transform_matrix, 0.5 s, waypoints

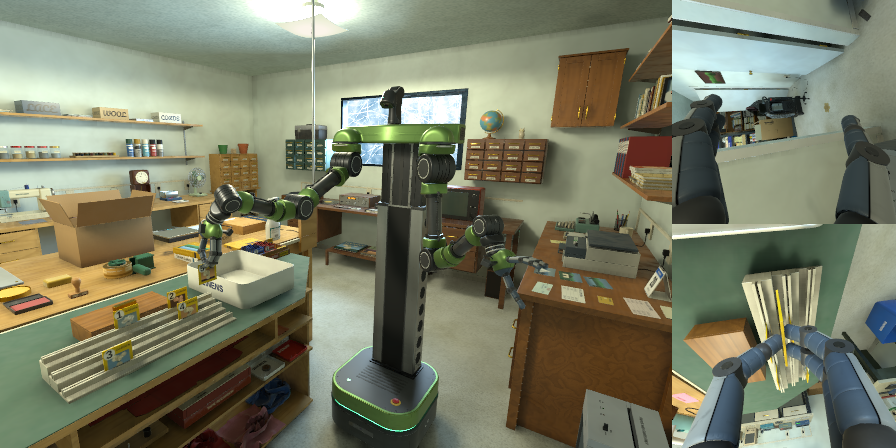R 823 -280 191, 27 9 -96, -4 100 9, 0, tips 0 -8 145, 12 7 146, -12 7 146. L 369 638 196, 55 78 -31, -18 -25 -95, 126, tips 0 75 145, 12 -74 147, -12 -74 147. Base. Camera 1484 746 587, -79 -58 -22, -59 81 1
right matrix: -0.962 -0.041 0.269 0.823 -0.016 0.995 0.095 -0.280 -0.271 0.087 -0.959 0.191; gripper: 0.000; thumb: 0.000 -0.008 0.145; index: 0.012 0.007 0.146; middle: -0.012 0.007 0.146
left matrix: 0.819 -0.178 0.545 0.369 -0.574 -0.254 0.779 0.638 0.000 -0.951 -0.310 0.196; gripper: 0.126; thumb: 0.000 0.075 0.145; index: 0.012 -0.074 0.147; middle: -0.012 -0.074 0.147
base: 0.000 0.000 0.000

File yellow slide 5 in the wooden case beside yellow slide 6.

right matrix: -0.952 -0.043 0.305 0.655 -0.012 0.995 0.103 -0.373 -0.307 0.094 -0.947 0.189; thumb: 0.000 0.000 0.142; index: 0.012 -0.001 0.143; middle: -0.012 0.000 0.143
left matrix: 0.819 -0.177 0.546 0.368 -0.574 -0.254 0.779 0.637 0.001 -0.951 -0.309 0.196
